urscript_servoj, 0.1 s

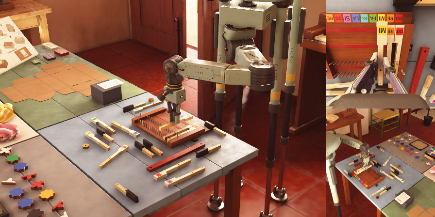R joints -42 93 90 134 88 88 -72, 540 -148 71, 0 0 -100, 35 94 0, 12. Torso joints 594. Base. Camera 2043 744 999, -76 -48 -45, -52 85 -3
servoj([-0.7259, 1.6224, 1.5789, 2.3356, 1.5380, 1.5317, -1.2517])
rq_move(230)
set_torso([0.594])
set_base([0.000, 0.000, 0.0000])

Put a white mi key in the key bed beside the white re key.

servoj([-0.7254, 1.6154, 1.5948, 2.3351, 1.5529, 1.5247, -1.2563])
rq_move(255)
